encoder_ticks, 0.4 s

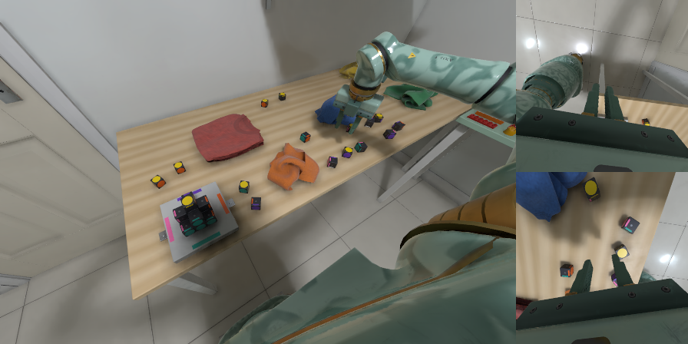R joints 109 86 -94 104 -132 108 52, 461 -517 97, 5 -12 -99, -93 -36 -1, 36. L joints 90 75 -52 136 158 -140 21, 373 311 183, -1 0 -100, 100 -8 -1, 12. Torso joints 187. Base. Head -30 52. Camera 202 -38 452, 53 -31 -79, -50 -87 0
3293,3031,979,3234,545,3276,2642,36,3072,2900,1455,3595,3846,458,2290,12,187,0,0,2048,1708,2641

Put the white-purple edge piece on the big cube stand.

3255,3015,996,2984,579,3179,2406,36,3072,2900,1455,3595,3846,457,2291,12,187,0,0,2048,1708,2641
